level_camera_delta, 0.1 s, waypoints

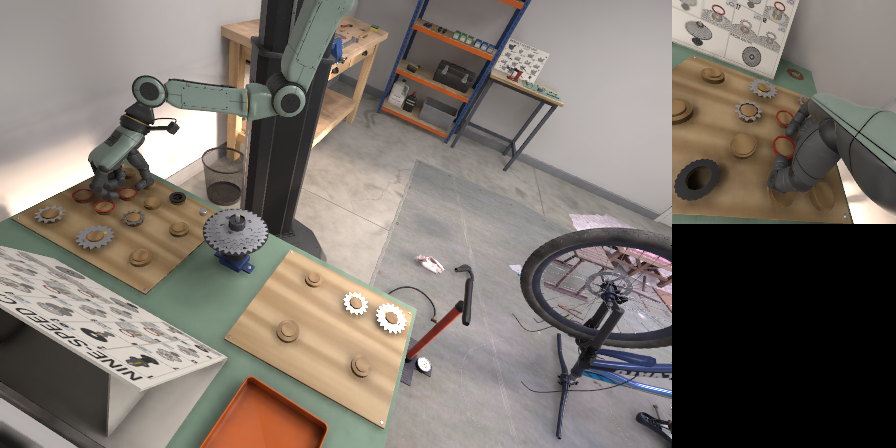R -384 630 620, 15 98 -14, -61 -2 -79, 25, tips 22 26 128, 22 86 131, 8 53 89, -13 49 80. Base. Camera 637, 18 68 71, 97 -26 0

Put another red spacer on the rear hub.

R500500500499499500493t500505500i500493500m500499500r500500499 B500500501
